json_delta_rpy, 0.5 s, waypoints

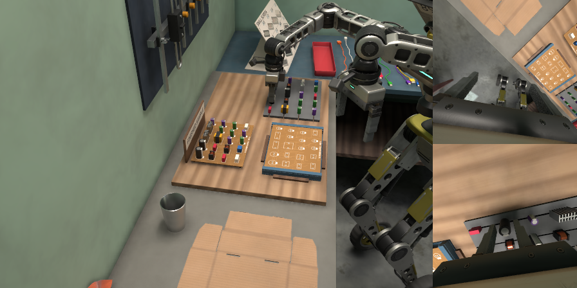R 419 -409 57, 0 0 -100, -52 -85 0, 37. L 490 191 326, 0 0 -100, 0 -100 0, 110. Base. Camera 1054 882 905, -23 -76 -60, -95 32 -3

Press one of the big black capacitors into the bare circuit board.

{"right": {"position": {"x": 0.0, "y": 0.0, "z": -0.1}, "grip": 0.00}, "left": {"position": {"x": 0.2, "y": -0.1, "z": -0.1}}}
